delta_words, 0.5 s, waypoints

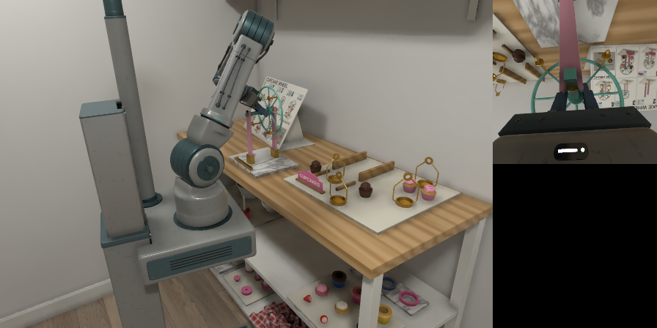R 48 386 1416, 62 71 34, -47 -1 88, 28. Base. Camera 1464, -2 39 92, 100 5 0

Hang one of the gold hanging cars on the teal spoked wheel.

R left 17 up 19 near 9 ccw 1 tipright 1 B500500500
